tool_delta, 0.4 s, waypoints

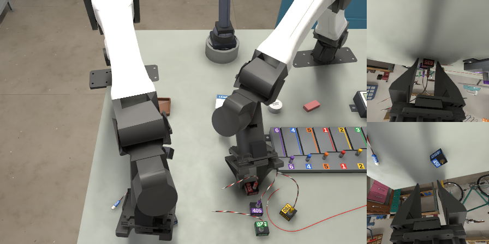R -65 642 245, -5 90 -44, 100 2 -8, 42. L 144 679 357, 15 75 -64, 98 -1 22, 42. Camera 692, 0 79 61, 100 1 0

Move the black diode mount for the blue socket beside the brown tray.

R533523481479499459500 L500500500500500500499
